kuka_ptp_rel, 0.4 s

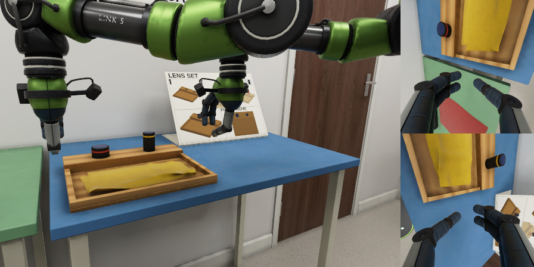R joints -57 15 81 4 -99 54, 409 187 133, 57 3 -82, 82 5 57, 22, tips 0 -20 146, 12 19 147, -12 19 147. L joints 53 3 96 -4 -102 -50, 393 548 132, 57 3 -82, -82 -5 -57, 22, tips 0 20 145, 12 -19 147, -12 -19 146. Torso joints 771. Base. Camera -189 507 268, 88 -42 -22, -43 -90 2

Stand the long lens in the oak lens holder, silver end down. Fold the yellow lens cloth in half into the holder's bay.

END
